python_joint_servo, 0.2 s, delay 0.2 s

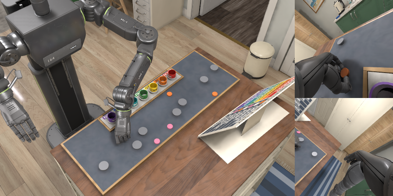R joints -7 120 25 115 101 -61 39, 472 -318 310, 0 0 -100, 100 0 0, 81, tips 13 -10 103, 18 89 104, 3 90 105, -11 90 102, -24 88 86. L joints 78 22 -94 88 64 -46 26, 556 -36 16, 0 0 -100, -67 75 0, 12, tips 14 -21 90, 15 -55 91, 5 -37 61, -8 -34 54, -18 -33 49. Torso joints 727. Camera 1142 -370 1106, -48 40 -78, 67 74 -3
right.servo_j([-0.127, 2.089, 0.440, 2.001, 1.766, -1.068, 0.684])
right.gripper.move(0.081)
right.move_thumb(0.013, -0.010, 0.103)
right.move_index(0.018, 0.089, 0.104)
right.move_middle(0.003, 0.090, 0.105)
right.move_ring(-0.011, 0.090, 0.102)
right.move_little(-0.024, 0.088, 0.086)
left.servo_j([1.364, 0.384, -1.643, 1.529, 1.112, -0.811, 0.451])
left.gripper.move(0.012)
left.move_thumb(0.014, -0.021, 0.090)
left.move_index(0.015, -0.055, 0.091)
left.move_middle(0.005, -0.037, 0.061)
left.move_ring(-0.008, -0.034, 0.054)
left.move_little(-0.018, -0.033, 0.049)
torso.move(0.727)

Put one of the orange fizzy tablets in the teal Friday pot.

right.servo_j([-0.125, 2.089, 0.440, 2.003, 1.765, -1.069, 0.686])
left.servo_j([1.434, 0.612, -1.634, 1.810, 1.136, -0.867, 0.489])
left.gripper.move(0.000)
left.move_thumb(0.015, -0.024, 0.089)
left.move_index(0.016, -0.051, 0.090)
left.move_middle(0.005, -0.037, 0.057)
left.move_ring(-0.008, -0.034, 0.051)
left.move_little(-0.018, -0.033, 0.046)
